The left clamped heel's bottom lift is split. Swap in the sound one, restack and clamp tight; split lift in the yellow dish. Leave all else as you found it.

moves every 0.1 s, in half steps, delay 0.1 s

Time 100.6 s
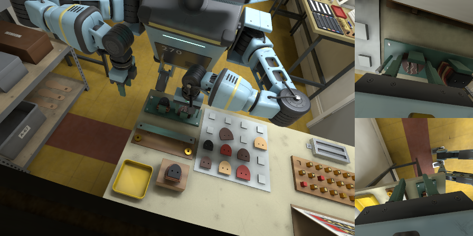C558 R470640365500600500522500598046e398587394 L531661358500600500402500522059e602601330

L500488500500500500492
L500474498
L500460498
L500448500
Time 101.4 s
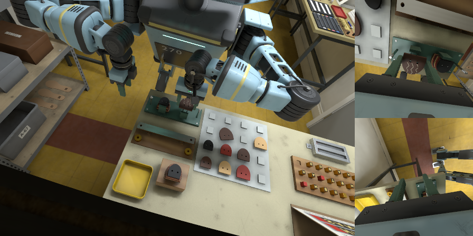C558 R470640365500600500522500598046e398587394 L530645357500600500403500522059e603593331

L469448448
L456460430498500500500
L449474417494500500500
L447488411490500503500
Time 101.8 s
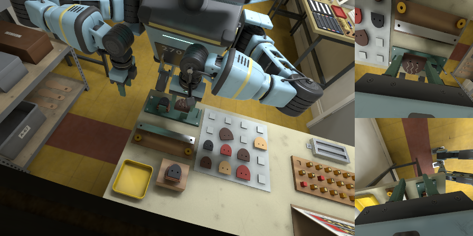C558 R470640365500600500522500598046e398587394 L523634345500600499403500522059e599587331

L447498411490500503500e460494498
L447500411490500503500
L445500409488500503500
L445502409488500503500
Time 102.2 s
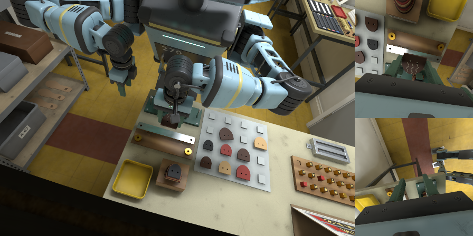C558 R470640365500600500522500598046e398588394 L511633325499600493403500522059e590586330

L447502409488500503500
L447500409488500503500e438500505
L445500409488502503500e432498510
L445506409488502503500e431504514
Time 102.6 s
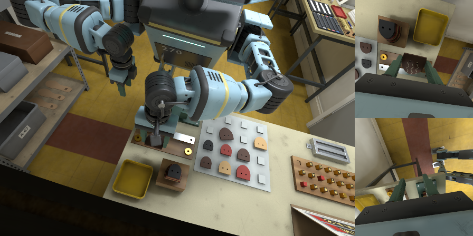C558 R470639365500600500522500598046e398587394 L499633306497599486403500522059e577586331

L445518411490500503500e421512518
L451534419492500502500
L460556434
L473562455
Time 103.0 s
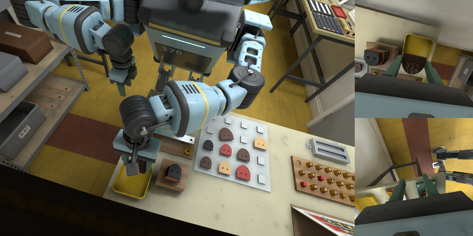C558 R470640365500600500522500598046e398588394 L488639288495598481403500523059e560589335

L485548477
L493530490
L498514498498500500500
hold
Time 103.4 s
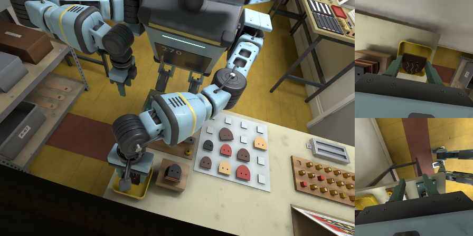C558 R470640365500600500522500598046e398588394 L485648283495598480403500523059e551596338

hold
L500512504
L498528508
L498546506
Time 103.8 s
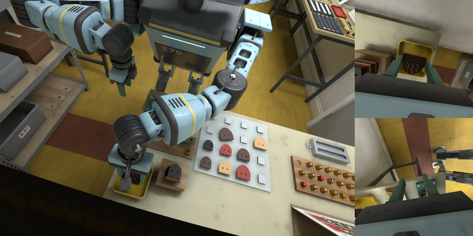C558 R470640365500600500522500598046e398588394 L485650284495598480403500522059e552596338

L498556504
L500548504
L500532502
L500522500
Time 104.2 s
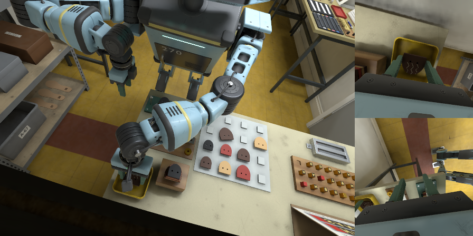C558 R470640365500600500522500598046e398588394 L485660285495598480403500522059e553602337

L500518500
L500510500
hold
hold
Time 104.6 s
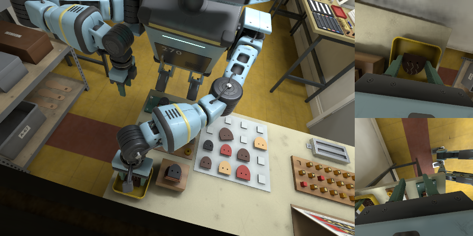C558 R470640365500600500522500598046e398588394 L485663285495598480403500522059e552604337

L500502500500502500510
L500502500500502500506
hold
hold
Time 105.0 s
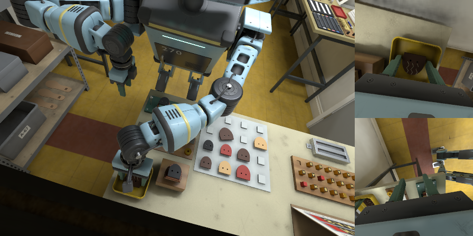C558 R470640365500600500522500598046e398588394 L485663285495598480403500523065e552604337

L500492500
L500480500
L500458500e498470498
L500432500500498500500
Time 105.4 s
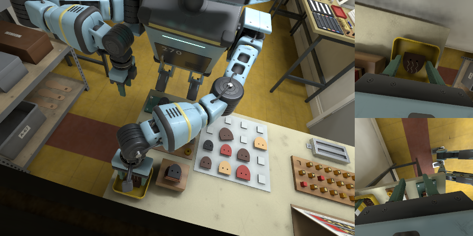C558 R470640365500600500522500598046e398588394 L485660285495598480403500523065e553603337

L502414502
L508410506
L527420513
L551440525
